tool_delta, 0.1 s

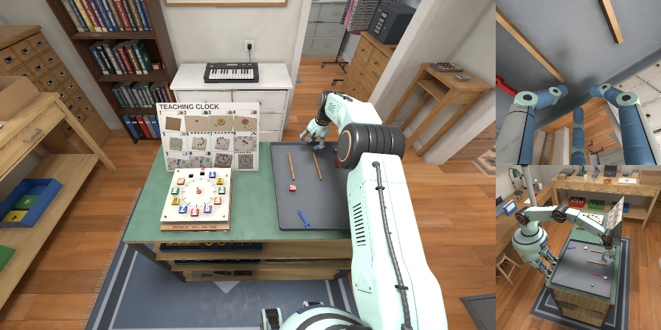R 303 636 671, 0 98 17, -41 -16 90, 39, tips 0 -28 146, 24 14 147, -23 13 147. Base. Head 0 50. Camera 702, 0 77 64, 100 0 0

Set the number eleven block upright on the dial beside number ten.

R500500500500500500501t500500500i499500500m500500500 B500496500 E500500
